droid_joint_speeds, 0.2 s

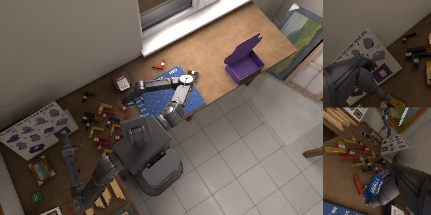R joints 41 59 -59 126 70 -56 -12, 392 -127 925, 0 0 -100, 35 94 0, 60, tips 13 3 105, 17 76 105, 3 76 105, -11 76 102, -23 70 93. L joints -17 53 7 124 36 -55 25, 449 345 918, 18 -3 -98, -98 4 -18, 75, tips 13 4 105, 18 -83 105, 3 -82 105, -10 -83 102, -23 -83 88. Torso joints 767. Base. Camera -174 51 2444, 25 -20 -95, -64 -76 -1

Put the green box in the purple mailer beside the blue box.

[0.00, 0.00, 0.00, 0.00, 0.00, 0.00, 0.00, 0.44, 0.000, 0.000, 0.000, 0.000, 0.000, 0.000, 0.000, 0.000, 0.000, 0.000, 0.000, 0.000, 0.000, 0.000, 0.000, -0.41, -0.12, 0.56, -0.23, 0.01, 0.04, 0.13, 0.08, 0.000, 0.000, 0.000, 0.000, 0.000, 0.000, 0.000, 0.000, 0.000, 0.000, 0.000, 0.000, 0.000, 0.000, 0.000, 0.000, 0.000, 0.000, 0.00]
